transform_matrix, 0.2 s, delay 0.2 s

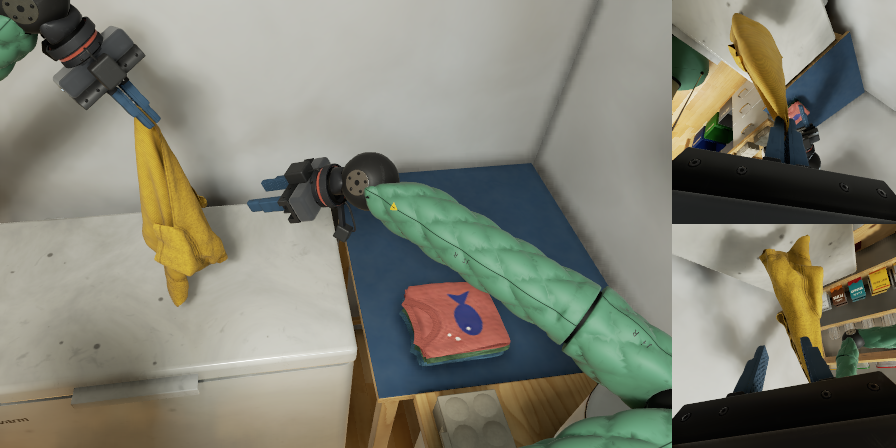R 689 -250 343, 34 83 -45, -92 38 0, 44. L 700 -90 494, 4 -47 -88, 63 -67 38, 3. Camera 49 -334 945, 69 -5 -73, -4 -100 3
right matrix: -0.168 -0.924 0.344 0.689 -0.414 0.383 0.825 -0.250 -0.894 -0.004 -0.447 0.343; gripper: 0.044
left matrix: 0.773 0.633 0.040 0.700 0.575 -0.672 -0.467 -0.090 -0.269 0.384 -0.883 0.494; gripper: 0.003

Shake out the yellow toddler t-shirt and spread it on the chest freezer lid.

right matrix: -0.178 -0.907 0.381 0.713 -0.384 0.420 0.822 -0.205 -0.906 0.000 -0.423 0.299
left matrix: 0.772 0.635 0.040 0.701 0.576 -0.671 -0.467 -0.090 -0.270 0.384 -0.883 0.494; gripper: 0.000
